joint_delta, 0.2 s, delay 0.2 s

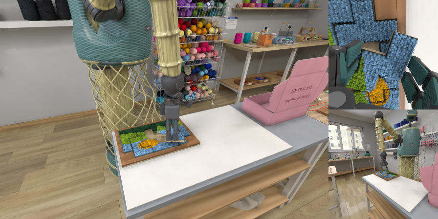R joints 123 27 -6 119 88 9 39, 547 -410 85, 1 0 -100, 44 -90 1, 78. Torso joints 761. Camera 774 -937 537, -38 77 -51, 90 44 -1

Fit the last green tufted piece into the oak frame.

R500563524549281565497488 T499
